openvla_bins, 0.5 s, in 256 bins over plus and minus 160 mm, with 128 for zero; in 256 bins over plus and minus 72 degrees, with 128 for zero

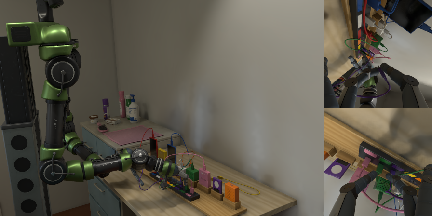R 92 331 1536, 59 61 52, -78 30 55, 56, tips 0 -10 145, 12 101 131, -12 25 151. L -61 257 1647, 97 16 -19, 20 -95 25, 50, tips 0 14 145, 12 -103 128, -12 -3 143. Base. Camera 748, -5 -97 -23

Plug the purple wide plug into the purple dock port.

136 133 102 128 128 128 99 128 128 128 128 128 128 128 125 127 128 128 128 128 128 128 72 128 128 128 128 128 128 128 128 128 128 128 128
